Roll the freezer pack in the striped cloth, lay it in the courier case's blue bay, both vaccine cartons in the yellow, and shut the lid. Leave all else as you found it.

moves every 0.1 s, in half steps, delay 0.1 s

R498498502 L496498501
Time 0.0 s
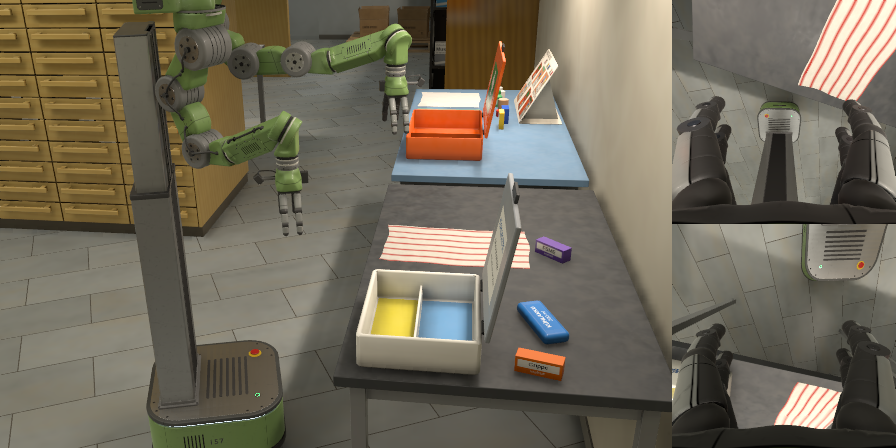C523 R464695699500600500486500599126t518426647i518574647m482574647r482426647e403656739 L542657794500600500514500401126t518574647i518426647m482426647r482574647e468610813

hold
Re504510497 Le502496500
hold
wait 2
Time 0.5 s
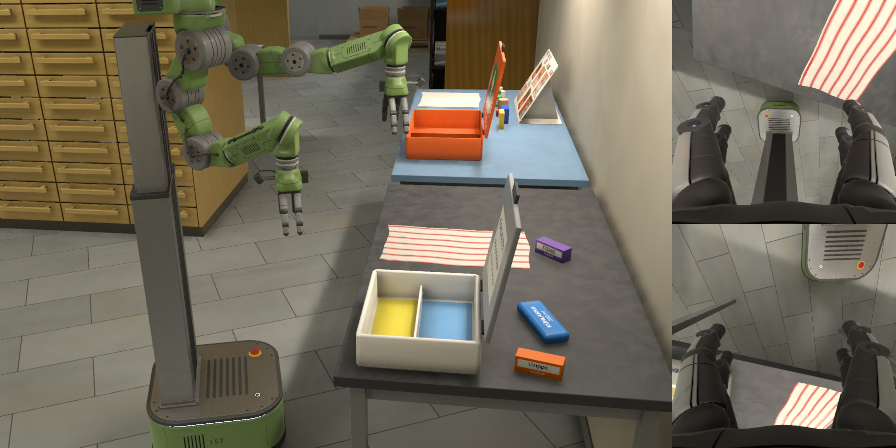C523 R465695699500600500486500599126t518426647i518574647m482574647r482426647e403657739 L541657794500600500514500401126t518574647i518426647m482426647r482574647e468609813

hold
hold
B504499500
B510498500
B517498500
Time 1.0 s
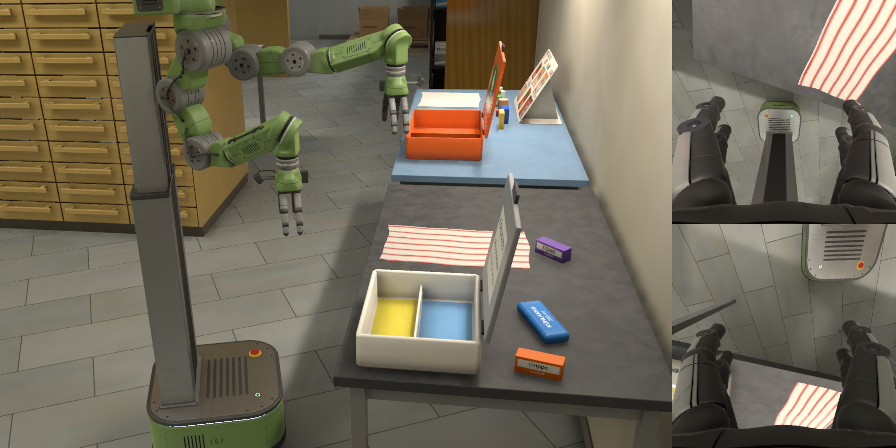C523 R465695699500600500486500599126t518426647i518574647m482574647r482426647e405657739 L542657794500600500514500401126t518574647i518426647m482426647r482574647e470609813

B523497501
B530496501
B535494501
B540494501
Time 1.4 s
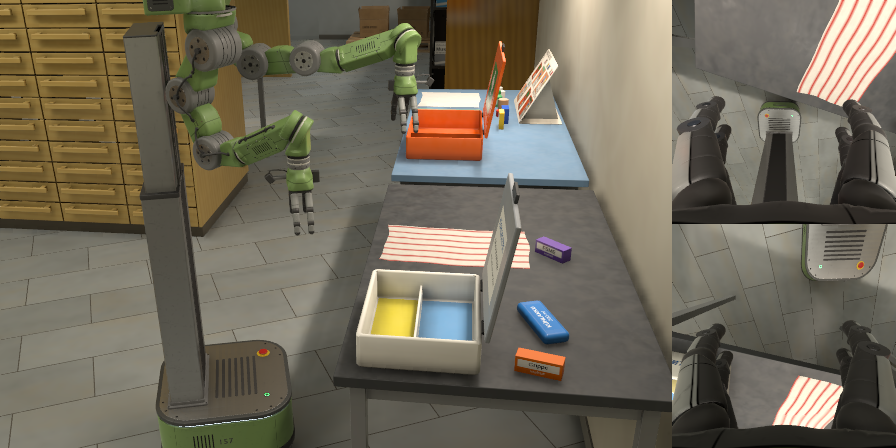C523 R476695700500600500486500599126t518426647i518574647m482574647r482426647e417657739 L553657795500600500514500401126t518574647i518426647m482426647r482574647e482609814

B544493501
B548493501
B551492501
B554492501
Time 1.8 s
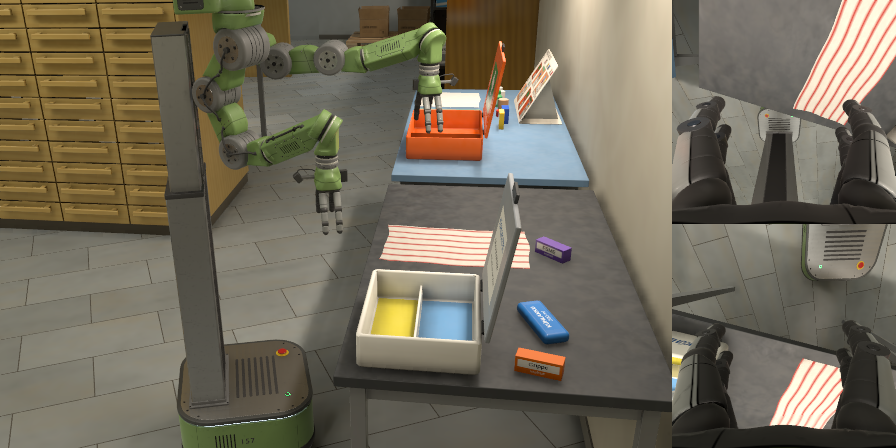C523 R496695700500600500485500599126t518426647i518574647m482574647r482426647e437657739 L572657795500600500515500401126t518574647i518426647m482426647r482574647e502609814

B556491501
B557491502
B558491502
B558492501
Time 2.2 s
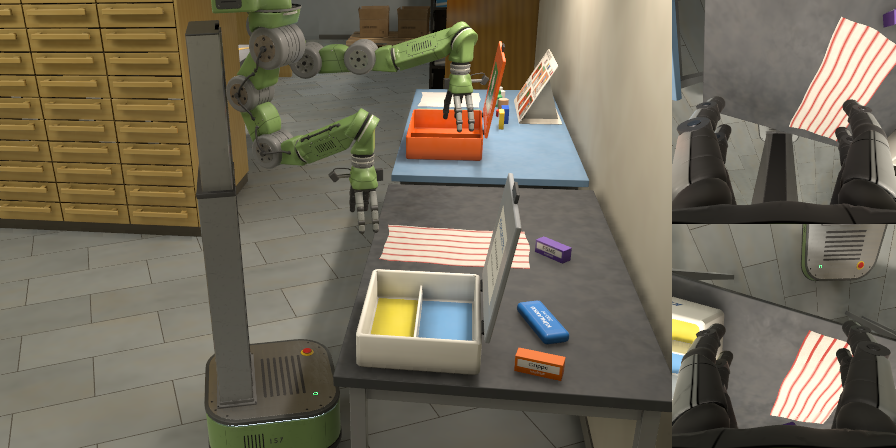C523 R520695700500600500485500599126t518426647i518574647m482574647r482426647e462657739 L596657796500600500515500401126t518574647i518426647m482426647r482574647e526609814

B556492501
B554492501
B552492501
B549493501
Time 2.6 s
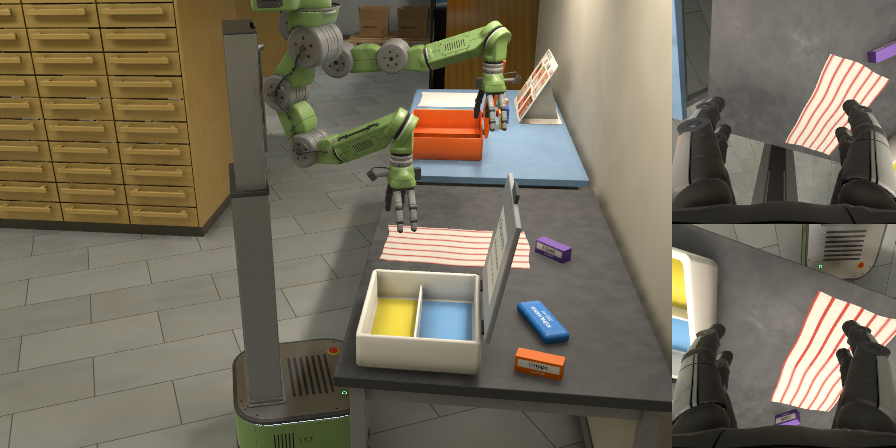C523 R544695700500600500485500599126t518426647i518574647m482574647r482426647e485657739 L620657796500600500515500401126t518574647i518426647m482426647r482574647e549609814

B544493501
B539494501
B535495501
B530496501
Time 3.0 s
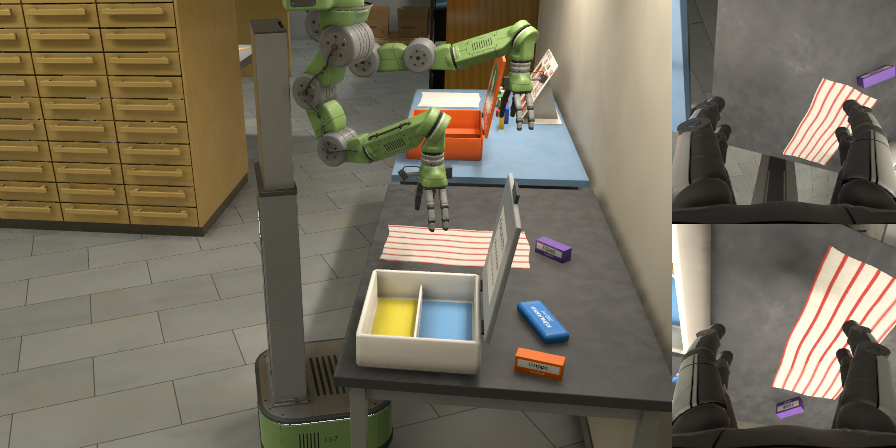C523 R563695701500600500484500599126t518426647i518574647m482574647r482426647e502657739 L639658797499600500516500401126t518574647i518426647m482426647r482574647e566609815

B523496501
B517497500
B511498500
L494496501
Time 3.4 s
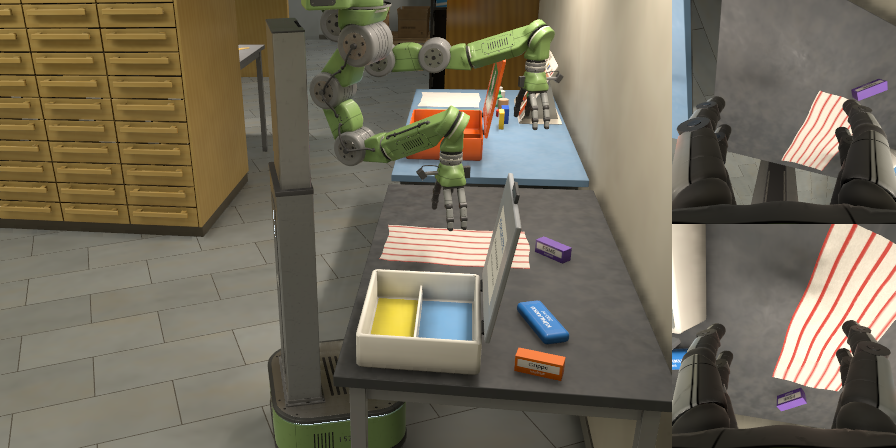C523 R572695701500600500484500599126t518426647i518574647m482574647r482426647e510657740 L648658797499600500516500401126t518574647i518426647m482426647r482574647e574609815

hold
hold
hold
hold
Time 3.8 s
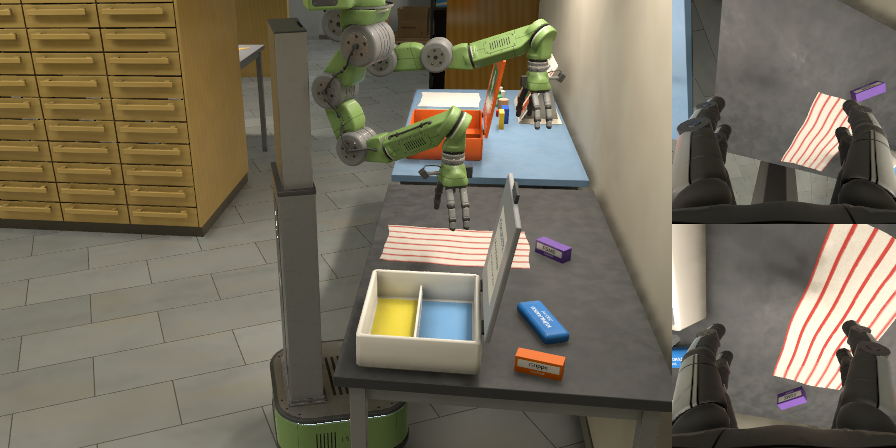C523 R572695701500600500484500599126t518426647i518574647m482574647r482426647e510657739 L648657797500600500516500401126t518574647i518426647m482426647r482574647e574609815

hold
hold
hold
hold
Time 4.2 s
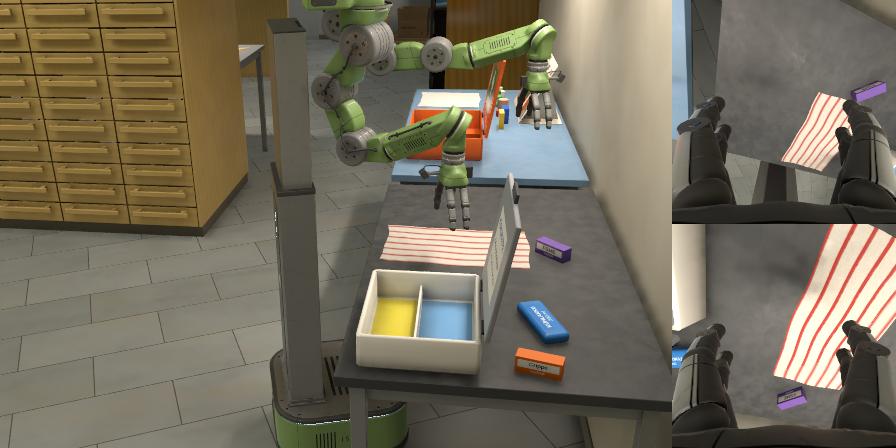C523 R573695701500600500484500599126t518426647i518574647m482574647r482426647e511657739 L648658797499600500516500401126t518574647i518426647m482426647r482574647e574609815

hold
hold
R539504481496478503500t500505500i500495500m500495500r500505500 Lt500494500i500506500m500506500r500494500
R582510458489454509500t500511500i500489500m500489500r500511500 Lt500489500i500511500m500511500r500489500
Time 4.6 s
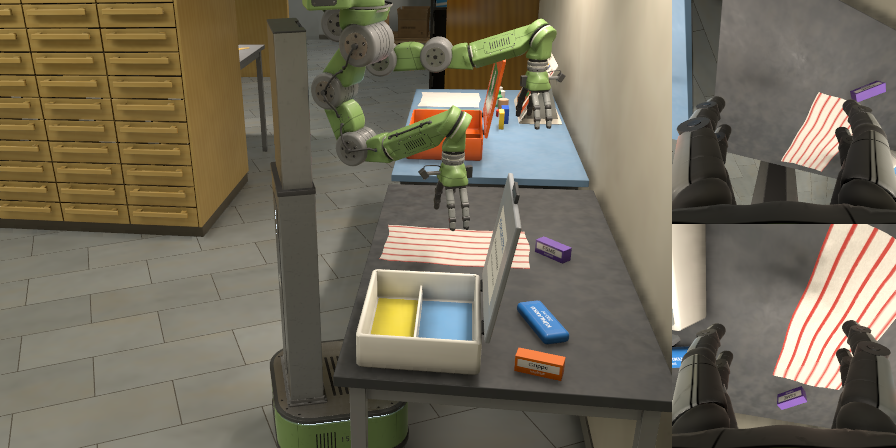C523 R573695700500600500483500599126t518426647i518574647m482573647r482427647e513657738 L648657797500600500516500401126t518574647i518426647m482426647r482574647e574609815

R602512447487444510500t500511500i500489500m500489500r500511500e593488450 Lt500489500i500512500m500512500r500488500e502500500
R604514447487444508500t500509499i500489499m500489499r500511499 Lt500491500i500511500m500511500r500489500
R599512448485442508500t500507500i500489500m500489500r500511500 Lt500494500i500511500m500511500r500489500
R596510448485440508500t500505500i500490500m500490500r500510500 Lt500495500i500511500m500511500r500489500
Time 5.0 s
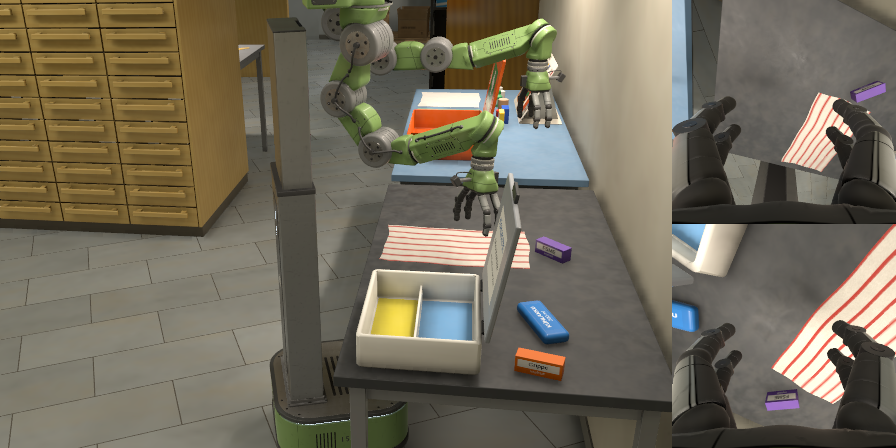C523 R594699689493599490446505584103t518440647i518559647m482559647r482441647e533655727 L649658797500600500516500401103t518560647i518441647m482441647r482559647e574609815

R588508443483438508500t500506500i500495500m500495500r500505500 Lt500495500i500511500m500511500r500489500
R583510436483434508500t500506500i500497500m500497500r500503500 Lt500493500i500511500m500511500r500489500
R570512426483434508500t500505501i500486500m500486500r500514500 Lt500492500i500511500m500511500r500489500
R553512418485436508500t500498500i500499500m500499500r500501500 Lt500491500i500512500m500512500r500488500
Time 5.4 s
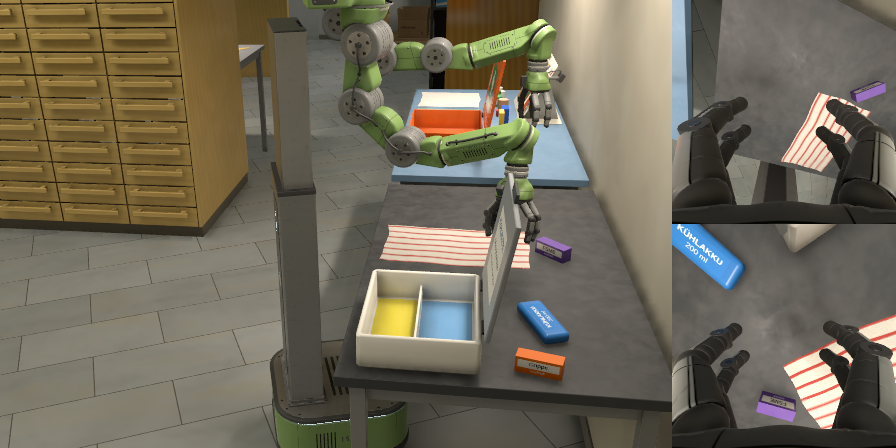C523 R612702676493597476414506551088t518447647i518551647m482551647r482449647e548652721 L648657797500600500516500401082t518552647i518455647m482455647r482545647e574610815

R524510406485438508500t500500499i500500499m500500499r500500499 Lt500491500i500512500m500512500r500488500
R497510397483438508500t500501500i500506500m500506500r500494500 Lt500491500i500512500m500512500r500488500
R475512396483436510500t500502500 Lt500492500i500512500m500512500r500488500
R466518403485438510500r500498500 Lt500490500i500513500m500513500r500487500
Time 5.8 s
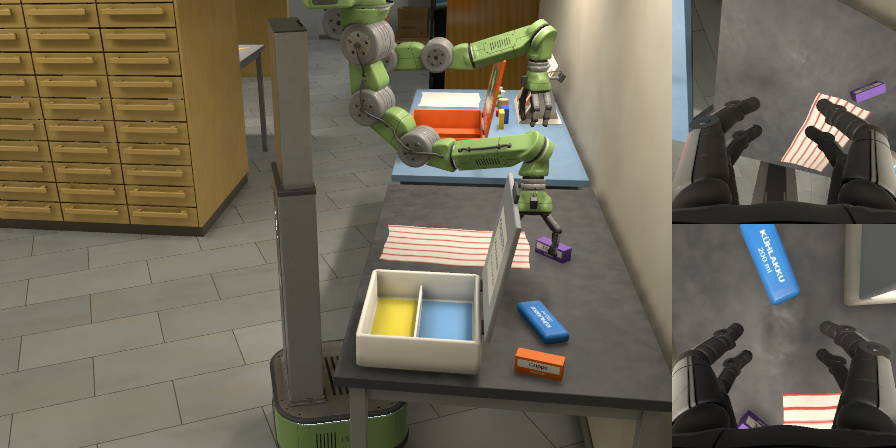C523 R617705655499594465400502508086t518448647i518550647m482550647r482450647e549652715 L648658797500600500516500401056t518541647i518469647m482469647r482531647e574610815

R472538418489460505500i500501500m500501500 Lt500488500i500506500m500506500r500494500
R484554435494484501500 Lt500488500i500505500m500505500r500495500
R493544461 Lt500488500
R496524481 Lt500492497i500515495m500515495r500485495
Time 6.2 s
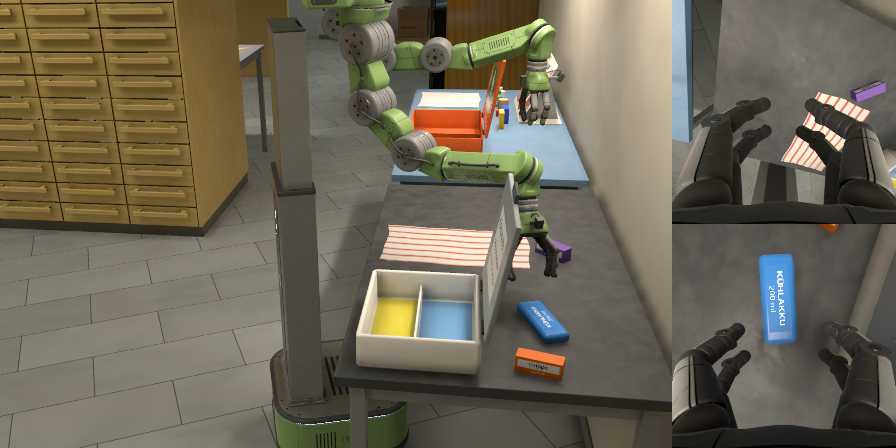C523 R613713639504592460401498484086t518449647i518551647m482551647r482449647e549653711 L648657797500600500516500401033t518527647i518478647m482478647r482522647e574609815

R497506494 Lt500498500i500501500m500501500r500499500
Lt500498500
Lt500499501i500494502m500494502r500506502
hold
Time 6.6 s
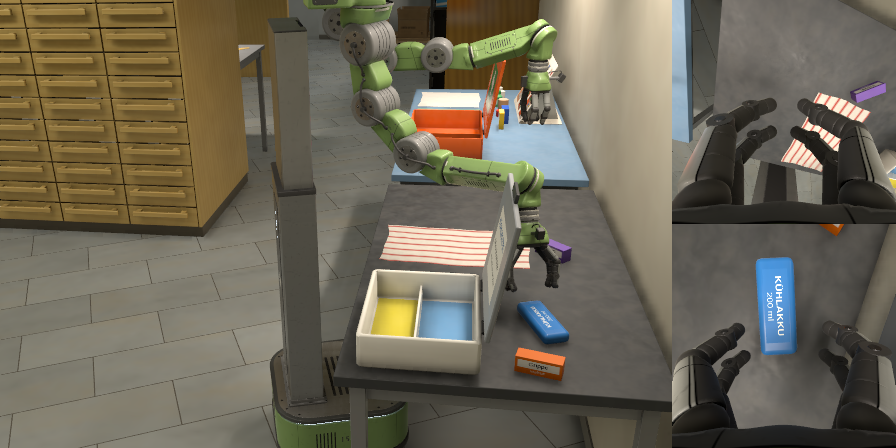C523 R613715637504591460401498484086t518449647i518551647m482551647r482449647e548653711 L648657797500600500516500401024t518521646i518481646m482481646r482519647e574610815

hold
hold
L496498501
hold
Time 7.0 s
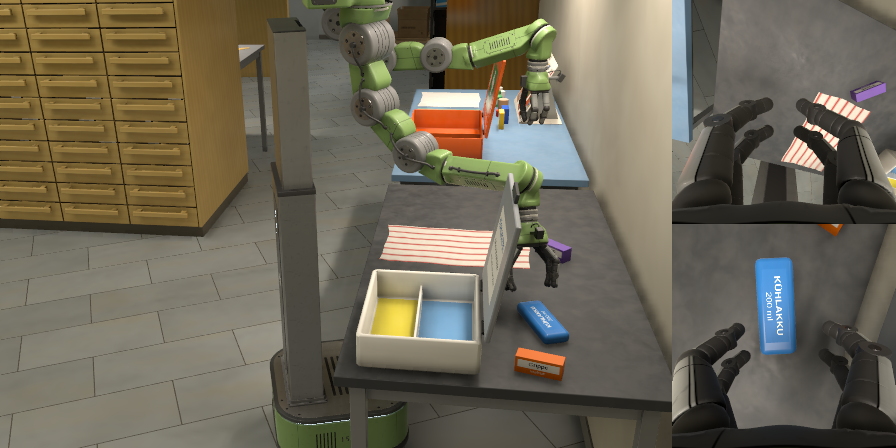C523 R612715637505591460401498484086t518449647i518551647m482551647r482449647e549653711 L648657797500600500516500401025t518521646i518480647m482480647r482520647e574609815

R496496503
hold
hold
L496498503
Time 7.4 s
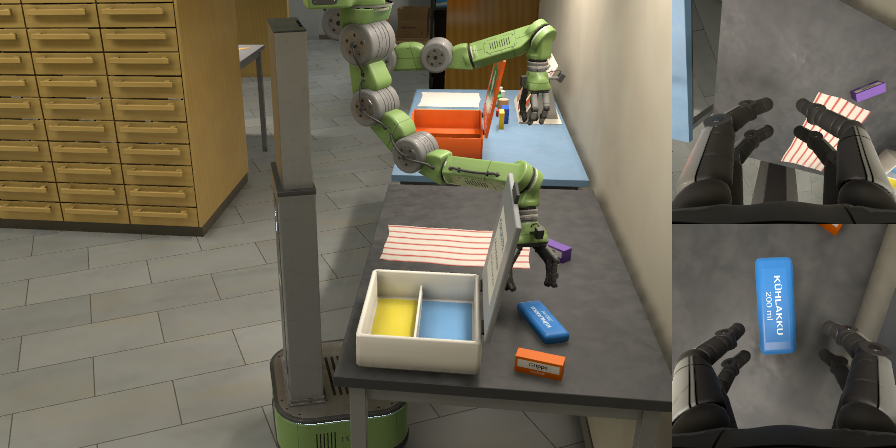C523 R612715638505591460401498484086t518449647i518551647m482551647r482449647e548653711 L648657797500600500516500401025t518521646i518480647m482480647r482520647e574610815

R504516499500498498500t500501500i500499500m500499500r500501500
R517546496500496498500t500506500i500492500m500492500r500509500
R517568490500496500500t500503500i500498500m500498500r500502500
R512570481t500504500i500495500m500495500r500506500
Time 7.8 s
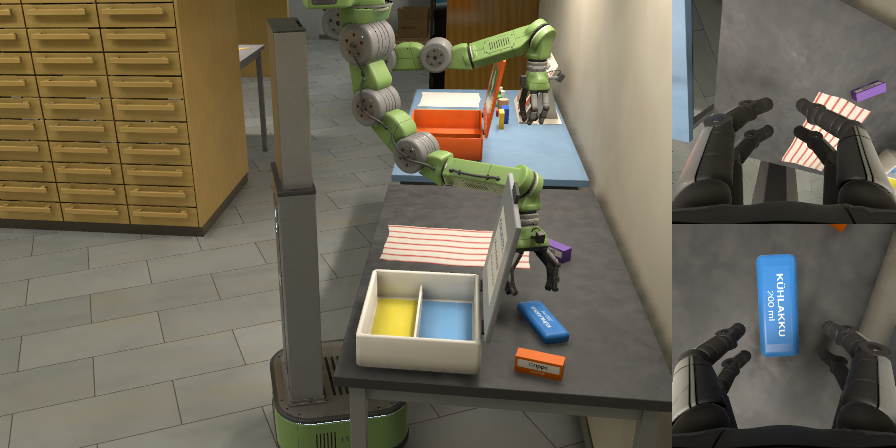C523 R614721637506592460402498483079t518452647i518547647m482547647r482453647e551653708 L648657797500600500516500401025t518521646i518480647m482480647r482520647e574610815

R505556480t500509499i500488499m500488499r500512499
R500530486t500502500i500495500m500495500r500505500
R497512496t500505500i500493500m500493500r500505500
Rt500504500i500495500m500501500r500500501
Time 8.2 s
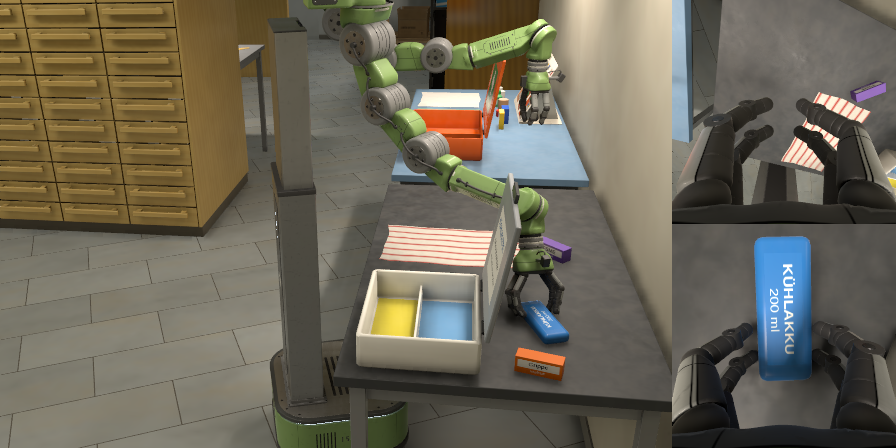C523 R616731633506592460402498482067t518457647i518540647m482541647r482461646e554652705 L648657797500600500516500401025t518521646i518480647m482480647r482520647e574610815

Rt500509500
Rt500505500i500500499m500501500
Rt500501500i500499500m500499500r500501500
Rt500506499i500487498m500488499r500511499
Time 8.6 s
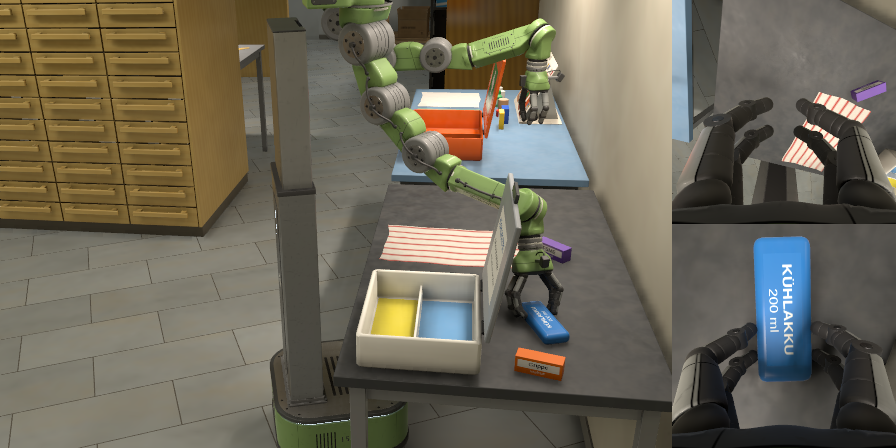C523 R616731633506591460402499482060t518463647i518539646m482541647r482460646e554652705 L648657797500600500516500401025t518521646i518480647m482480647r482520647e574610815

R496502501t500513497i500476495m500478496r500521496
R495482509t500518496i500471493m500473494r500527494
R493446525m500476495r500527494
R493414537i500474494m500476495
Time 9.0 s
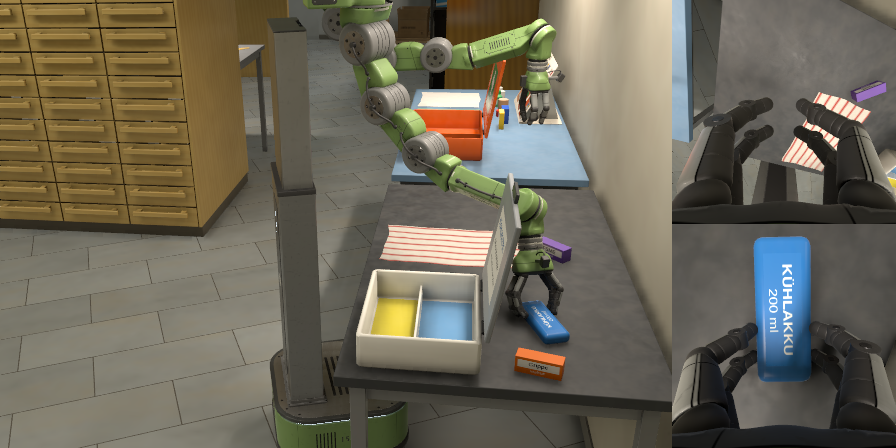C523 R616729634506592460402499482053t518465646i518534646m482538646r482462646e552653707 L648657797499600500516500401025t518521646i518480647m482480647r482520647e574610815

R490406545t500512497m500474494r500527494
R496406548t500504499i500485496m500478495r500524495
R507410553t500488503i500515504m500495500r500506500
R526426562500504500500m500494500r500507500
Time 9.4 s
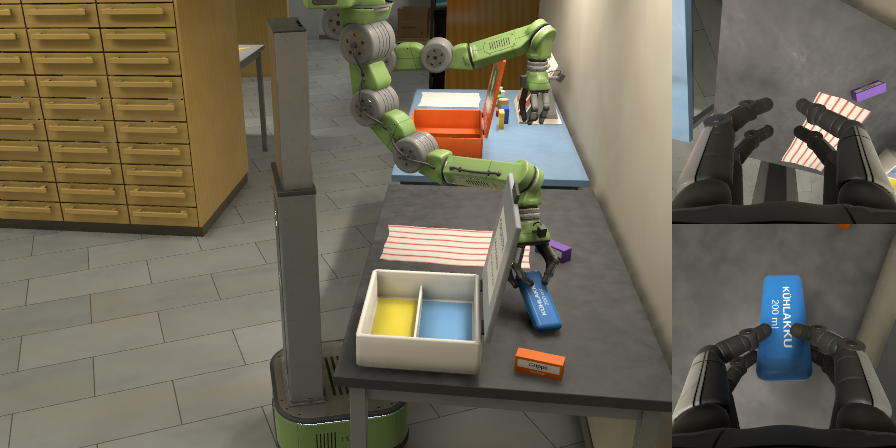C523 R615711643506591460402499482020t519478643i518514642m482538646r482461646e548653714 L648657797500600500516500401025t518521646i518480647m482480647r482520647e574610815

R535454555500506500500m500493500r500508500
R522480533m500491500r500510500
Rm500489499r500511499
Rm500488499r500512499
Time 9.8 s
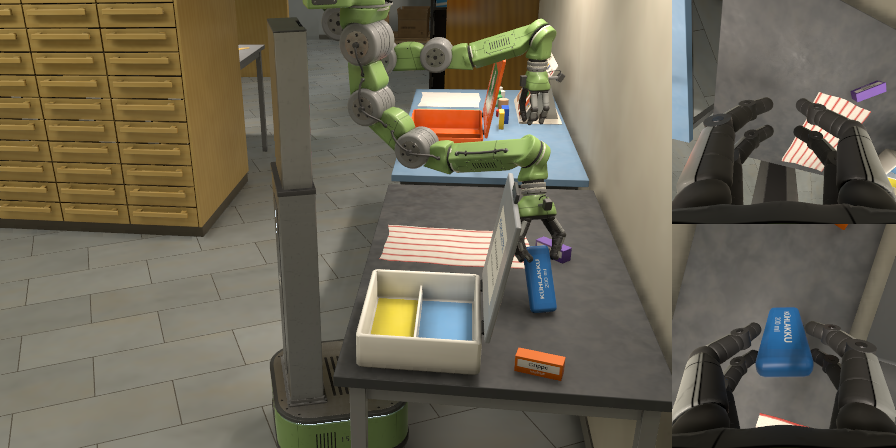C523 R620703652505591459401499484049t519467646i518532647m482539647r482461647e550652716 L648657797499600500516500401025t518521646i518480647m482480647r482520647e574610815

R496498501m500487499r500513499
R493508519496500499500m500486498
R492524543490500499500m500484498r500514498
R491536557488500498500r500515498
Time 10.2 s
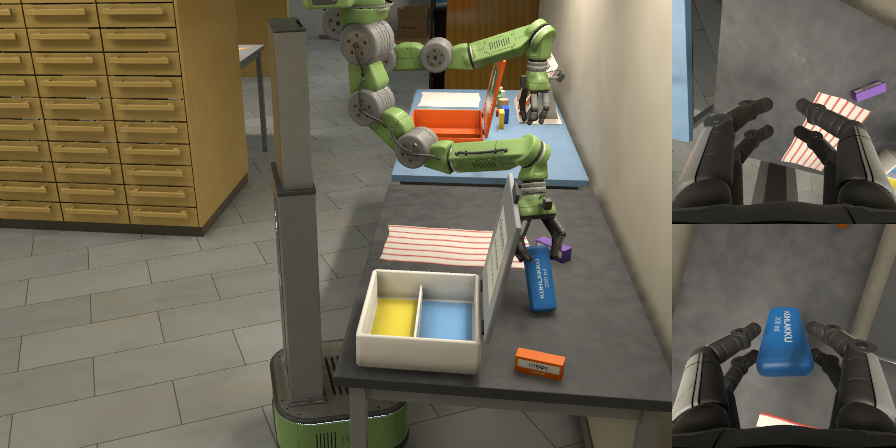C523 R620705654505591458401499485050t519467646i518533647m482539647r482462647e548654719 L648657797500600500516500401025t518521646i518480647m482480647r482520647e574610815

R491538555486500498500m500482497r500516497
R491542553486500498500m500481497r500517497
R490548549486500498500m500480496r500518497
R490548543488500496500m500479496r500519497
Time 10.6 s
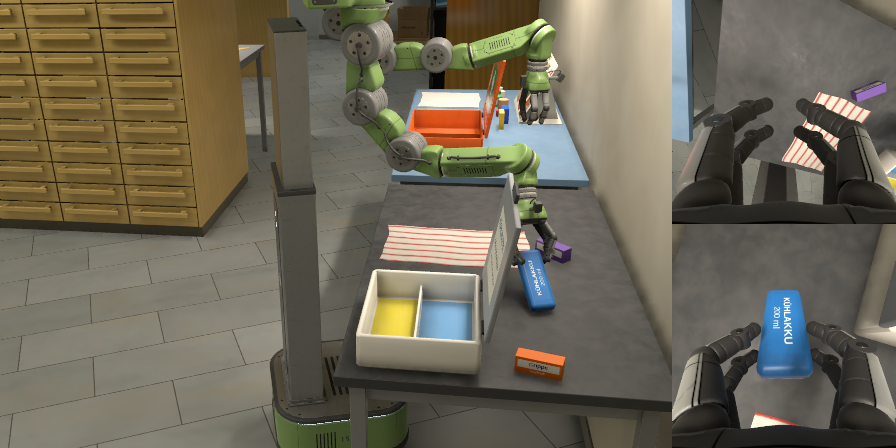C523 R619713665506586449401498485050t519467646i518533647m482539647r482462647e542659726 L648657797500600500516500401025t518521646i518480647m482480647r482520647e574610815

R491550537488500496500r500520496
R494546529490498499500m500478495r500521496
R495542524494498499500m500477495r500522496
R496532518m500476494r500523495
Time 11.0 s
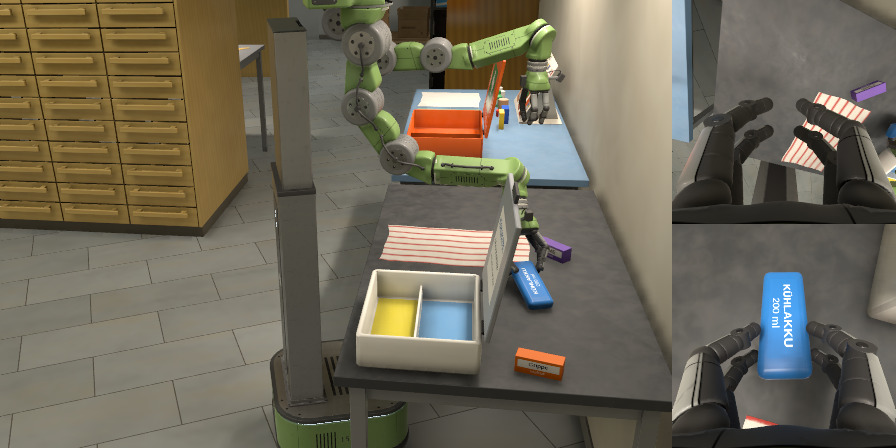C523 R617724672508581442401498484050t519467646i518533647m482538647r482462647e539661729 L648657797500600500516500401025t518521646i518480647m482480647r482520647e574610815

R494526511t500497500i500503500m500478495r500521495
R497516508500500500500t500491500i500509500m500483496r500515496
R498508504t500486501i500514500m500490498r500509498
Rt500485501i500515500m500496499r500503499
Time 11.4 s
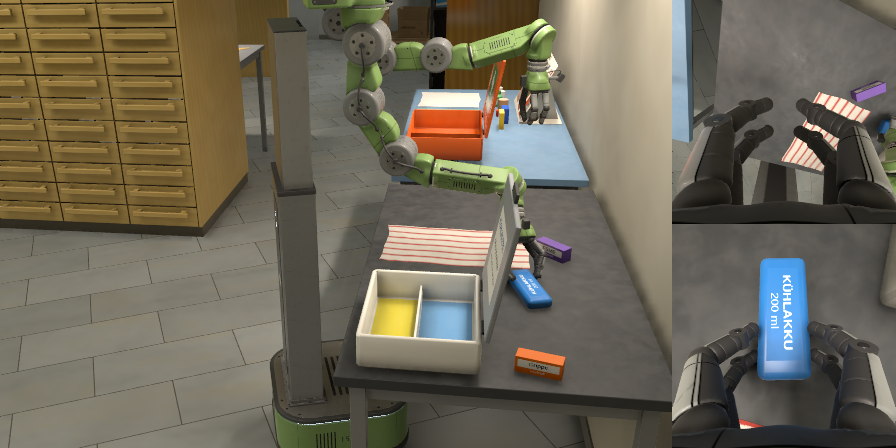C523 R617729674508581442401498484061t519461646i518538647m482538647r482461647e539662729 L648657797500600500516500401025t518521646i518480647m482480647r482520647e574610815

Rt500490500m500499499r500502499
Rm500501500r500500499
Rm500503500r500498500
Rm500504500r500496500
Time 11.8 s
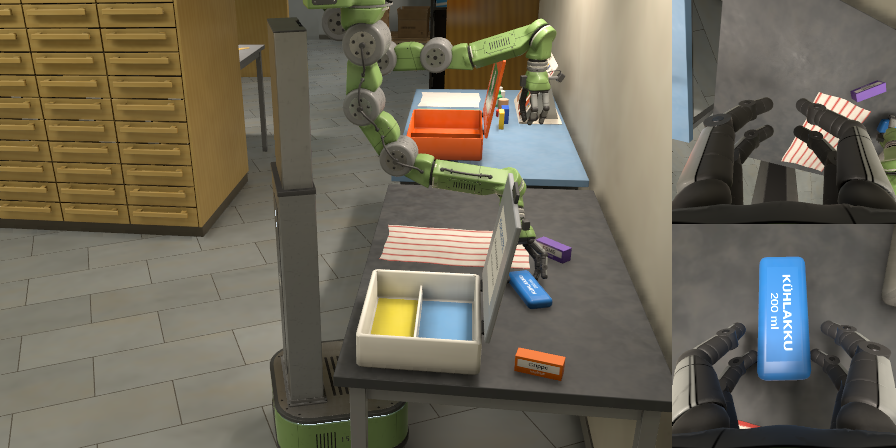C523 R617729674508581442401498484085t519449647i518550647m482540646r482459646e539662729 L648657797500600500516500401025t518521646i518480647m482480647r482520647e574610815

Rm500506500r500494501
Rm500508500r500492500
R496498503m500508500r500493500
hold
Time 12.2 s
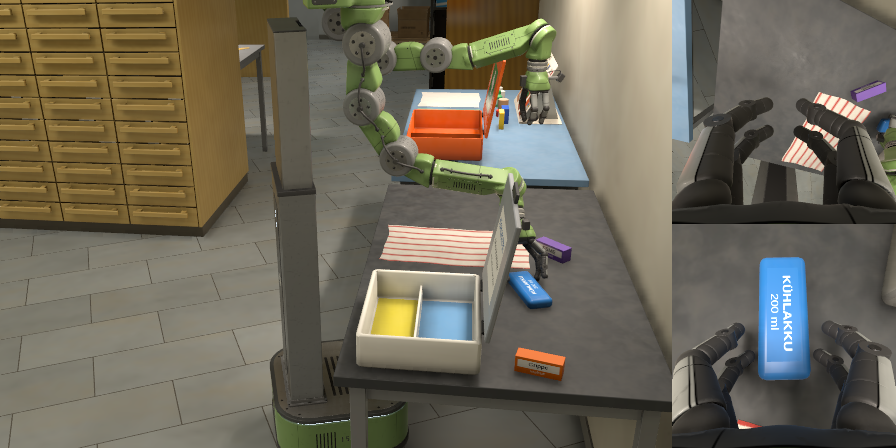C523 R617729674508581442401498484086t519449647i518550647m482546647r482454647e539662729 L648657797500600500516500401025t518521646i518480647m482480647r482520647e574610815

hold
hold
R499498492514500502500t500503500m500499500r500501500
R500498482528500504500t500508500i500493500m500492500r500508500
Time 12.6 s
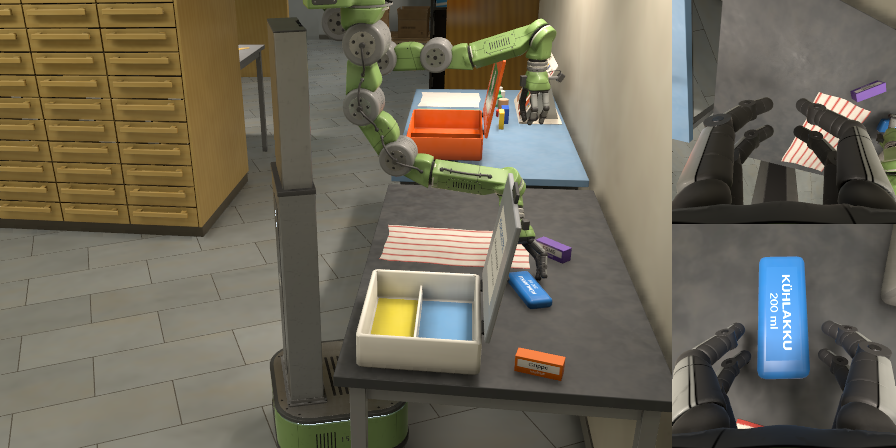C523 R617730674508581443401498484086t519449647i518550647m482551646r482450646e539662729 L648657797500600500516500401025t518521646i518480647m482480647r482520647e574610815

R503498476534500504500t500503500i500498500m500497500r500502500
R503498478534500504500t500504500i500494500m500493500r500507500
R503498478534500504500t500498500i500501500m500502500r500498500
R503498480534502504500
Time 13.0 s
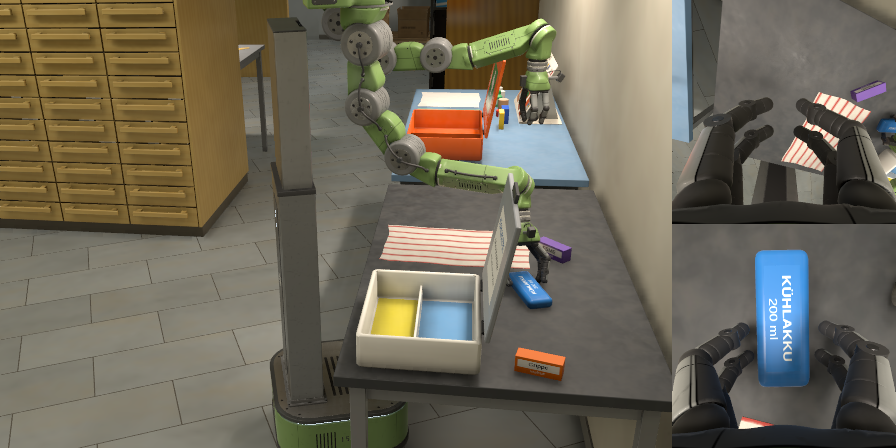C523 R618730670505593464401499484076t519454647i518546647m482545646r482455646e545658722 L648657797500600500516500401025t518521646i518480647m482480647r482520647e574610815

R501498480534502504500
R501498478534500504500
R501498478536500505500
R501500480532500504500t500503500i500498500m500497500r500503500
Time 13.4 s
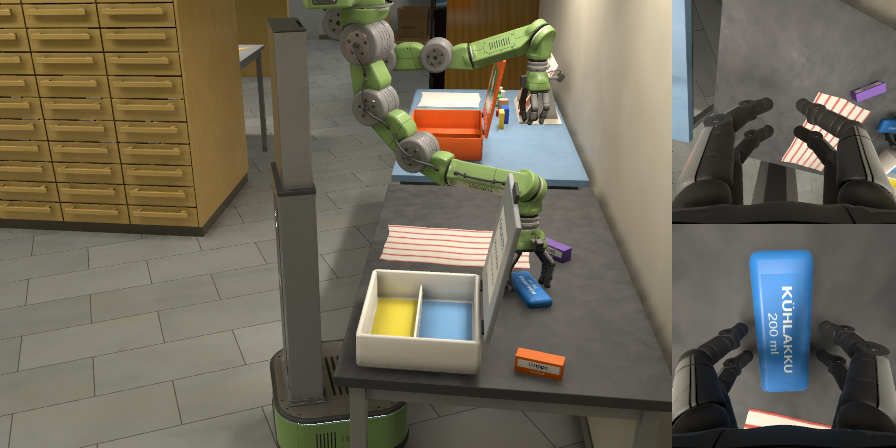C523 R618731666501599488401499484079t519452647i518547647m482548646r482452646e554653712 L648657797500600500516500401025t518521646i518480647m482480647r482520647e574610815

R500502488520500503500t500509500i500492500m500491500r500509500
R498508498t500512500i500488500m500488500r500512500
Rt500511500i500488500m500488500r500512500
Rt500502500i500497500m500496500r500504500
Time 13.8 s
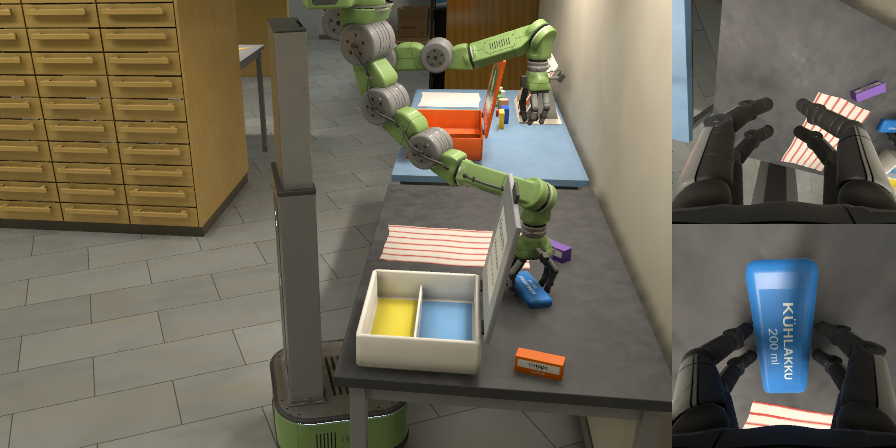C523 R619732664500600500401500484063t519461647i518540647m482540647r482461646e557650707 L648657797500600500516500401025t518521646i518480647m482480647r482520647e574610815

Rt500507498i500488498m500487498r500512498
Rt500515497i500478496m500477496r500522496
Rt500517496i500474494m500474494r500526494
hold
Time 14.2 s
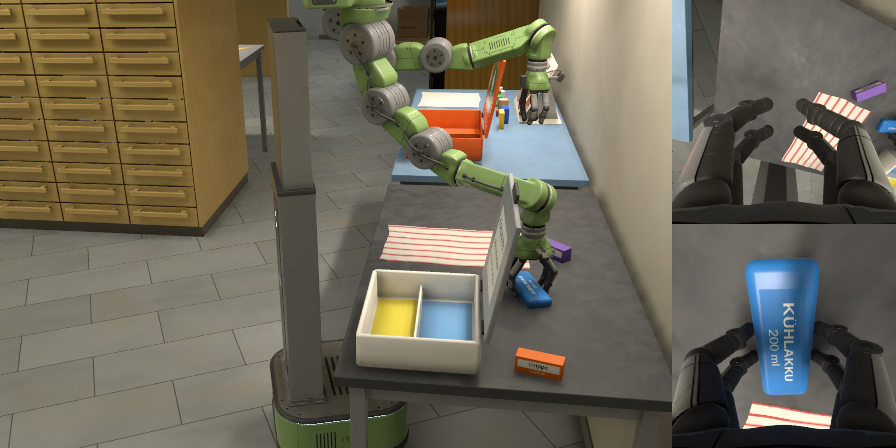C523 R619732664500600500401500484061t519462646i518539647m482539646r482462646e557650707 L648657797500600500516500401025t518521646i518480647m482480647r482520647e574610815

R498490502i500476495
R498458502t500516497
R498420502
R498398502
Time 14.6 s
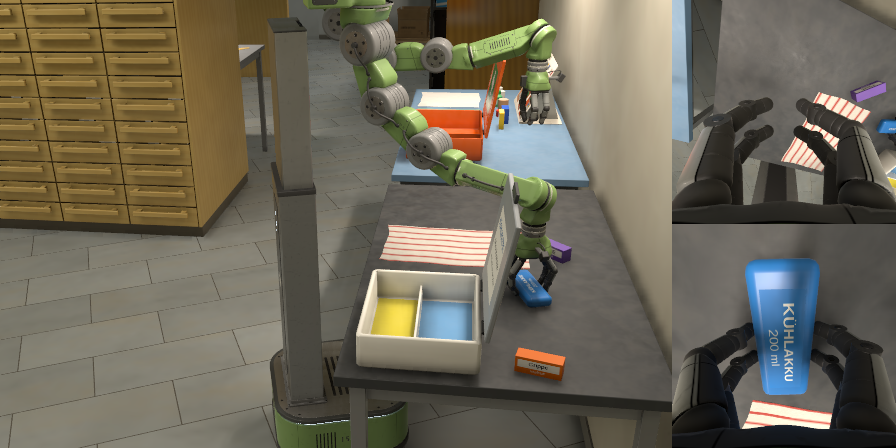C523 R619727664500600500401500484060t519462646i518538647m482538646r482462646e556649708 L648657797499600500516500401025t518521646i518480647m482480647r482520647e574610815

R493398507
R487406524502502500500
R478418546502504500500
R469442571500510500500
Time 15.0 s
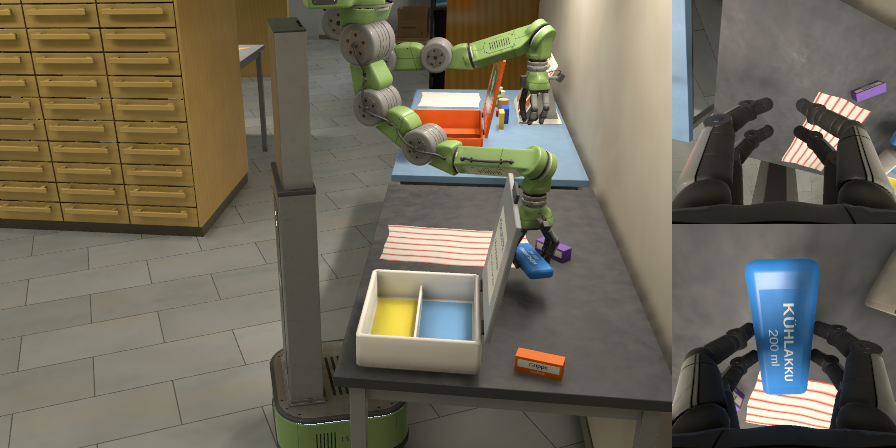C523 R617708667500600500401500485060t519462646i518538647m482538646r482462646e552648712 L648657797499600500516500401025t518521646i518480647m482480647r482520647e574610815

R460468590500514502500
R453488599502516502500
R453498599502514502500
R453504601502514500500
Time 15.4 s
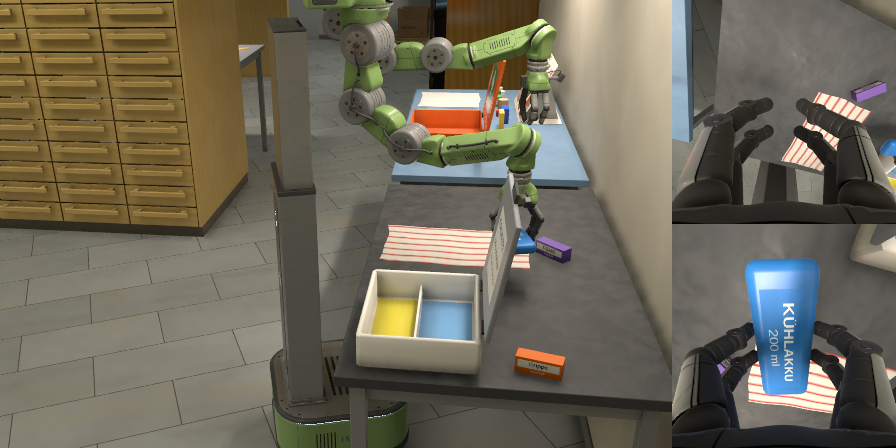C523 R609702685500600500400500495060t519462646i518538647m482538646r482462646e540652723 L648657797499600500516500401025t518521646i518480647m482480647r482520647e574610815

R453506601500514500500
R453504601500514502500
R453504601502514502500
R453504601502514500500
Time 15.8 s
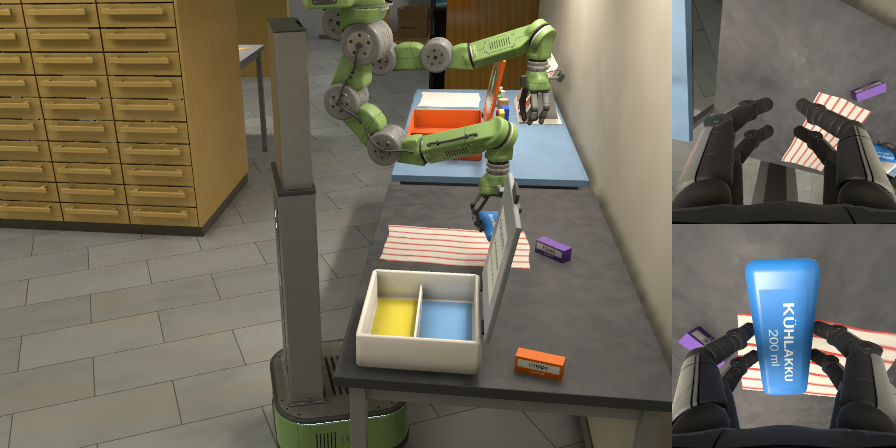C523 R601703703500600499400500504060t519462646i518538647m482538646r482462646e530654730 L648657797499600500516500401025t518521646i518480647m482480647r482520647e574609815

R453506601502514500500
R453508601502516500500
R453514595502516500500
R462534574502512500500
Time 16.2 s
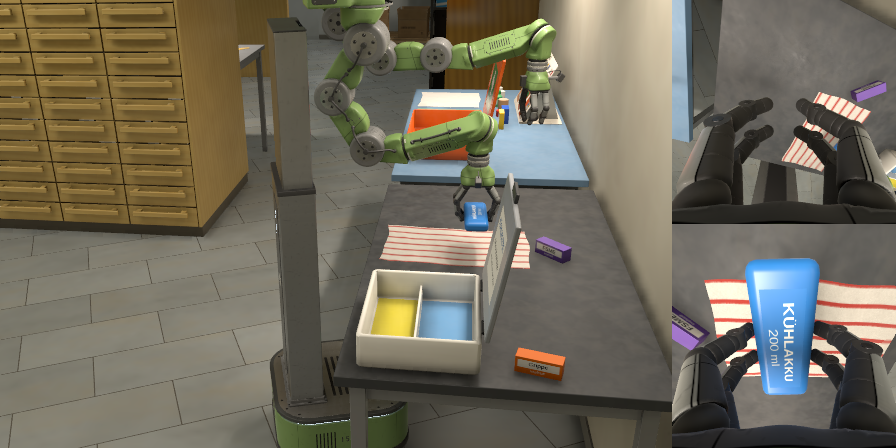C523 R591705726500600500401500516060t519462646i518538647m482538646r482462646e514657735 L648657797500600500516500401025t518521646i518480647m482480647r482520647e574609815

R475550551
R486542528
R492522515
R495506505500500500500
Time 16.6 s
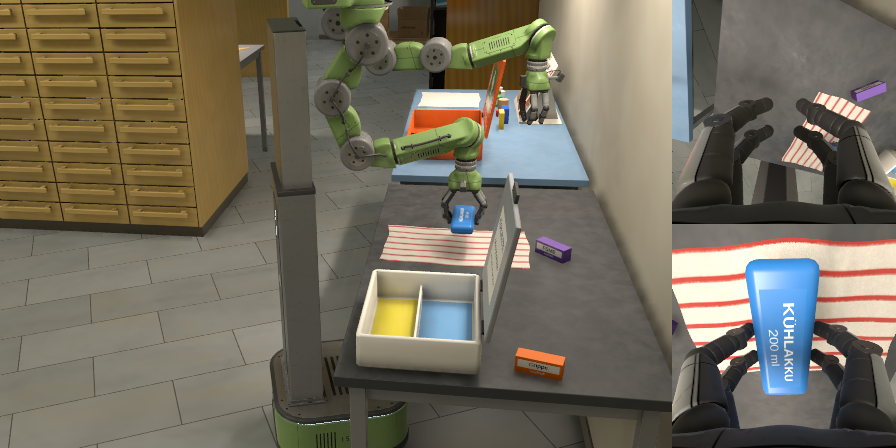C523 R587714735500600500402500520060t519462646i518538647m482538646r482462646e509659735 L648657797500600500516500401025t518521646i518480647m482480647r482520647e574609815

hold
hold
R503532506
R511566509
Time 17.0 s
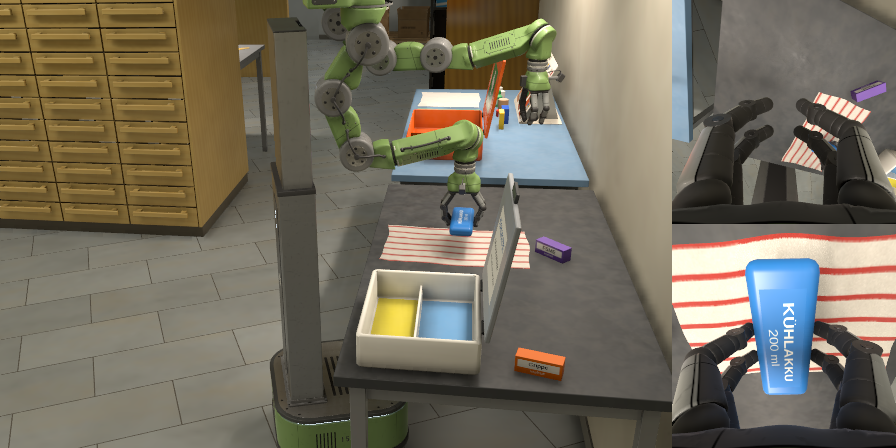C523 R586715736500600500402500520060t519462646i518538647m482538646r482462646e510660735 L648657797500600500516500401025t518521646i518480647m482480647r482520647e574610815

R509574507
R503558504
R498540502
R498524502t500512498i500482497m500481497r500519497
